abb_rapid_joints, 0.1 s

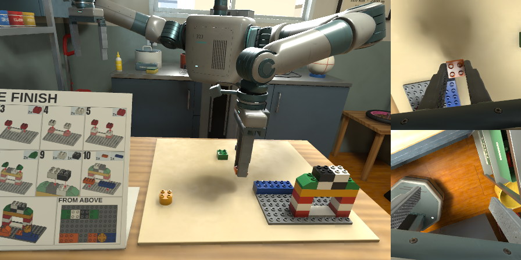R joints 127 63 -106 117 -68 98 -127, 484 -359 271, 0 0 -100, 0 -100 0, 128. L joints 105 45 -118 92 -79 73 -20, 652 321 68, 1 0 -100, -89 -45 0, 31. Torso joints 634. Base. Camera 1198 438 399, -83 -39 -39, -44 90 5
T_ROB_R: MoveAbsJ [126.5,62.8,-106.1,116.7,-68.1,97.5,-127.0], vmax, fine, tool0;
T_ROB_R: g_MoveTo 128.0;
T_ROB_L: MoveAbsJ [105.3,44.7,-117.7,91.9,-79.5,72.6,-20.3], vmax, fine, tool0;
T_ROB_L: g_MoveTo 30.6;
Set_torso [633.9];
Set_base [0.0,0.0,0.0];

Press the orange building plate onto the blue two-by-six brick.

T_ROB_L: MoveAbsJ [106.8,51.4,-118.1,92.8,-79.8,74.8,-24.4], vmax, fine, tool0;
T_ROB_L: g_MoveTo 17.6;
